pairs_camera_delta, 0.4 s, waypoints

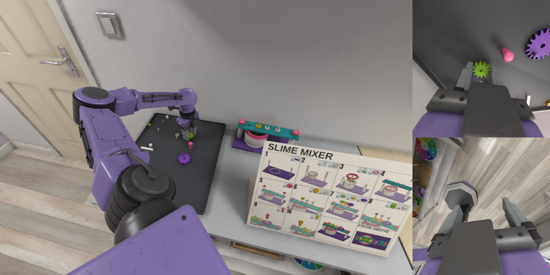R 451 456 127, 0 69 72, 53 61 -59, 94. L -80 -13 866, 0 69 73, -65 55 -52, 39. Base. Head 58 46. Camera 647, 0 -69 -72

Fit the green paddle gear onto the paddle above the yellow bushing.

R: position x=+0 y=+0 z=+0 | L: position x=+136 y=-60 z=-75 rotation rx=-0.4 ry=-11.4 rz=-12.0 grip=-12 | base forward=+0 left=+0 turn_left=+0.0 | head pan=-0.1 tilt=+0.0
